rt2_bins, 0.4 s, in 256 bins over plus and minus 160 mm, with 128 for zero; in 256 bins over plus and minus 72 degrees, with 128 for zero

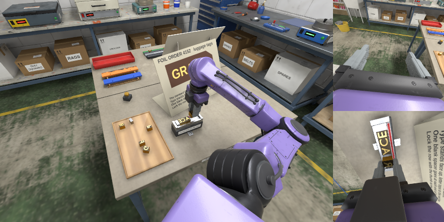R 312 -501 975, 0 1 -100, 90 -45 0, 24. L 421 333 1236, 89 -29 -34, -35 -93 -12, 94. Base. Head -50 46. Camera 101 -62 1458, 45 -54 -71, -77 -64 0

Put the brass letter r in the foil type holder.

0 128 128 127 128 128 128 254 128 128 128 128 128 128 0 128 128 128 128 128
